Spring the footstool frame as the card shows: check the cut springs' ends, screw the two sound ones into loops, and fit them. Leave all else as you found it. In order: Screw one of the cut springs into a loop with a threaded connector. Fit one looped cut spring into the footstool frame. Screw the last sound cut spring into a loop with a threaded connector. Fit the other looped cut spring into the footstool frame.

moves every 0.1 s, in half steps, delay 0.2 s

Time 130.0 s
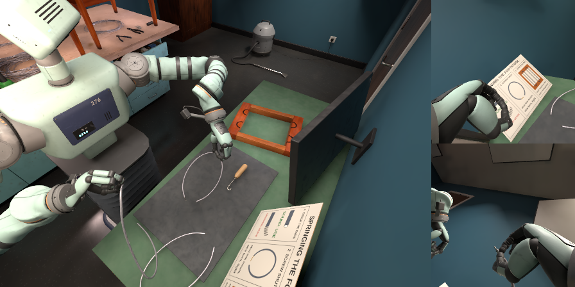C549 R448597310593534515534406503000t515531591i516542592m505536559e341631269 L504622347492595471437518575000t514467590i517458591m506463557e498603448

R477460501495470519500 L530494522482502491500e485526536
R482452506493470519500 L533494525482504491500e483530535
R486446509493470519500 L533494525482504489500e484524533
R489440512491470518500t500506497e501380515 L526496519485502492500e488516526
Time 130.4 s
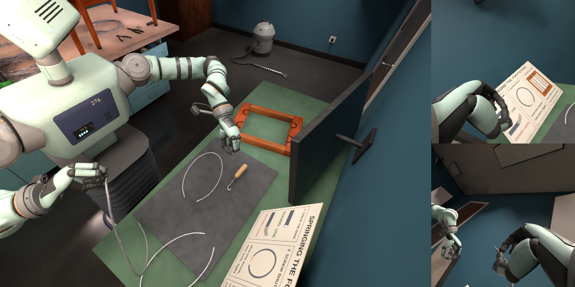C549 R443589310581548534545412515000t515531591i516542592m505536559e331605265 L512621351498591458441532574000t514467590i517458591m506463557e495607457

R493434513492472517500e514414512 L518496512491500496500
R504438519492476515500 L507498506
R517450531493480511500 L500498502499500498500
R538470540497488505500
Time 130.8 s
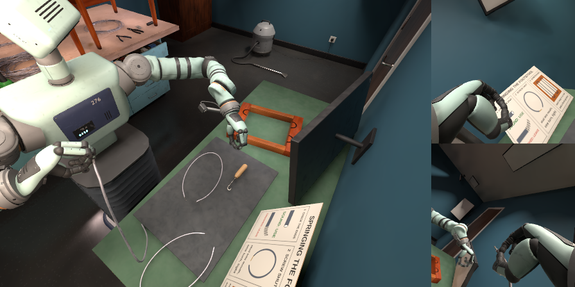C549 R441576313565560547552420531000t515531591i516542592m505536559e331579267 L517621354501587450443542571000t514467590i517458591m506463557e492611463

R553488544
R554494542498500500500
R545496534
R531496524
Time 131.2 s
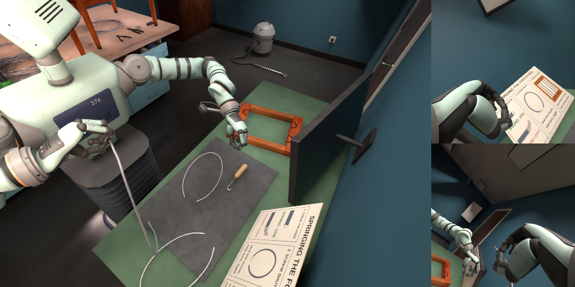C549 R450572321558564550553424537000t515531591i516542592m505536559e345574265 L517621354502587450444542571000t514467590i517458591m506463557e492611463

R519496515
R506496508i501497498
R500496502
Ri500497498
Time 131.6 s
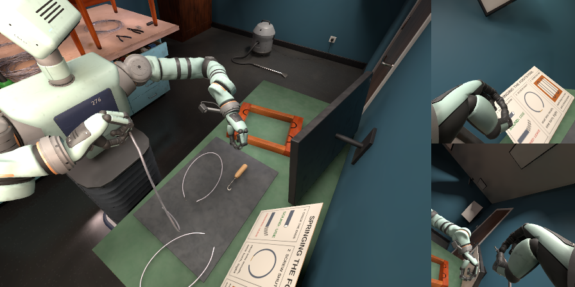C549 R457572326558564549553424537000t515531591i516542592m505536559e355571265 L517621354502587450444542571000t514467590i517458591m506463557e492611464

hold
hold
hold
R499498504
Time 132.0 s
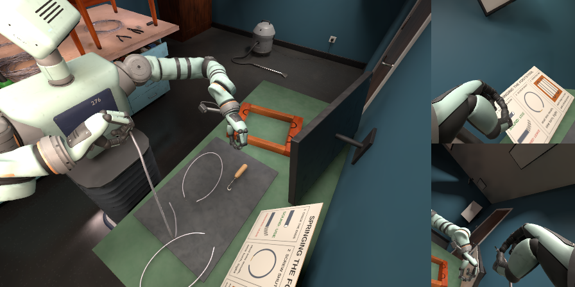C549 R457572326559564549553424537000t515532591i516543592m505536559e355571265 L517621354502587450444542571000t514467590i517458591m506463557e492611464

L498498501
hold
hold
hold
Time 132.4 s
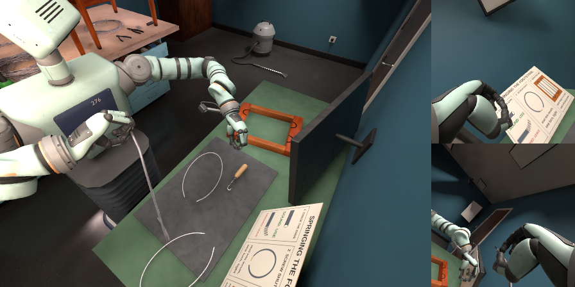C549 R458572326559564549553424537000t515532591i516543592m505536559e355571265 L517621354502587450444542571000t514467590i517458591m506463557e492611464

hold
hold
hold
hold
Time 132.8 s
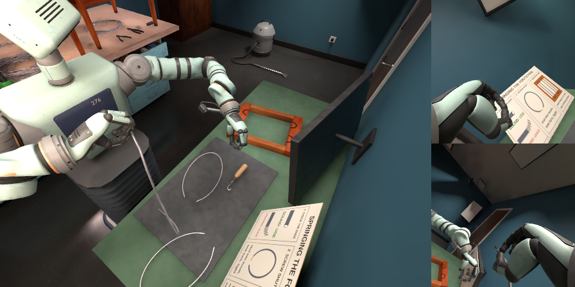C549 R458572326559564549553424537000t515532591i516543592m505536559e355571265 L517621354502587450444542571000t514467590i517458591m506463557e492611464

hold
hold
hold
hold
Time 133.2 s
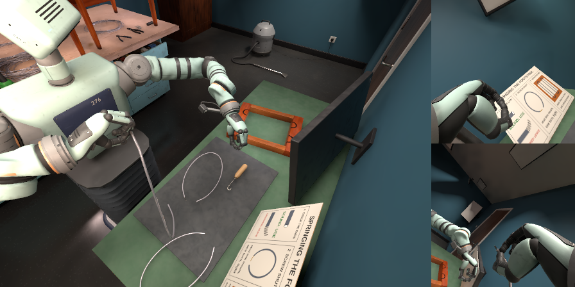C549 R458572326559564549553424537000t515532591i516543592m505536559e355571265 L517621354502587450444542571000t514467590i517458591m506463557e492611464

hold
hold
hold
hold
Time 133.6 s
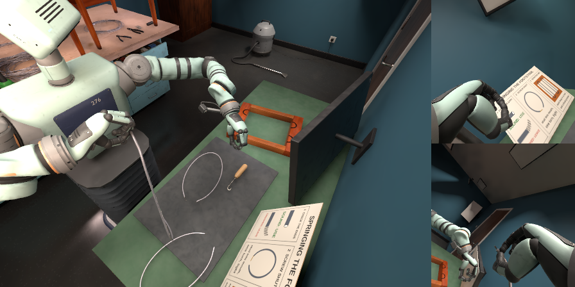C549 R458572326559564549553424537000t515532591i516543592m505536559e355571265 L517621354502587450444542571000t514467590i517458591m506463557e492611464

hold
hold
Lt501498499
hold
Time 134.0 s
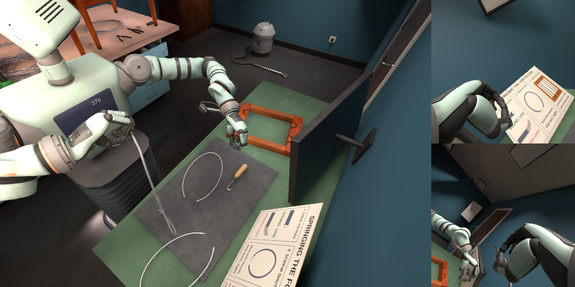C549 R458572326559564549553424537000t515532591i516543592m505536559e355571265 L517621354502587450444542571000t514467590i517458591m506463557e492611464

hold
hold
hold
hold
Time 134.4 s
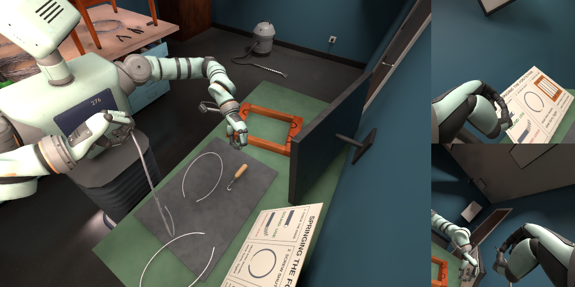C549 R458572326559564549553424537000t515532591i516543592m505536559e355571265 L517621354502587450444542571000t514467590i517458591m506463557e492611464

hold
hold
hold
hold
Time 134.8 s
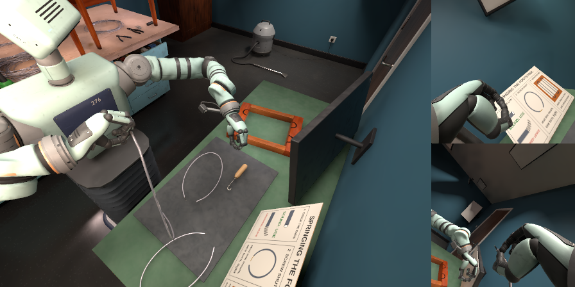C549 R458572326559564549553424537000t515532591i516543592m505536559e355571265 L517621354502587450444542571000t514467590i517458591m506463557e492611464

hold
hold
hold
hold
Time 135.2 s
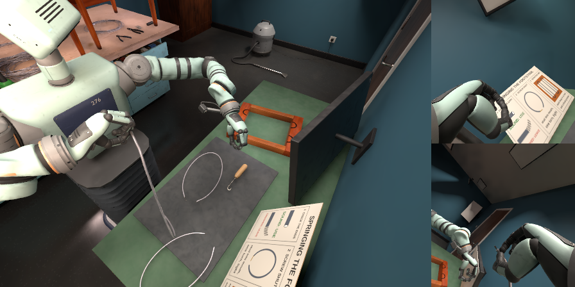C549 R458572326559564549553424537000t515532591i516543592m505536559e355571265 L517621354502587450444542571000t514467590i517458591m506463557e492611464

hold
hold
hold
hold
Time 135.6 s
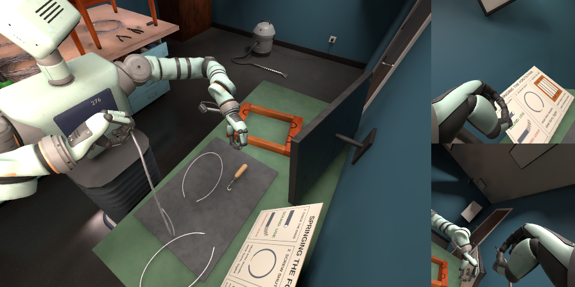C549 R458572326559564549553424537000t515532591i516543592m505536559e355571265 L517621354502587450444542571000t514467590i517458591m506463557e492611464

hold
hold
hold
hold
L494496499497502503500
